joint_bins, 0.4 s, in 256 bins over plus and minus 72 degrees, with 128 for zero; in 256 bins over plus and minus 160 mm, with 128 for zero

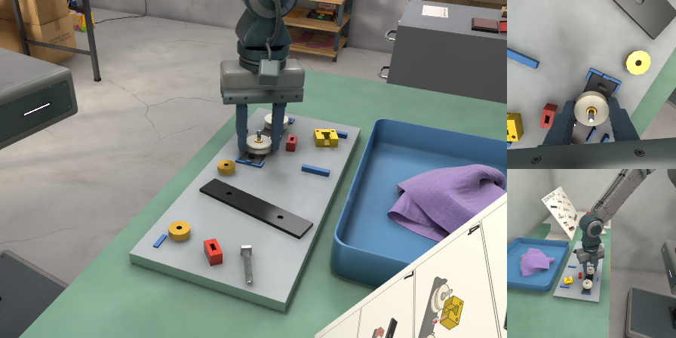R joints -8 43 25 98 -24 44 -85, 541 234 35, 0 0 -100, -77 -64 0, 38. Torso joints 481. Camera 844 -314 394, -41 73 -55, 86 51 3

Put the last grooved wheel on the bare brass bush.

127 127 128 128 128 129 128 124 128
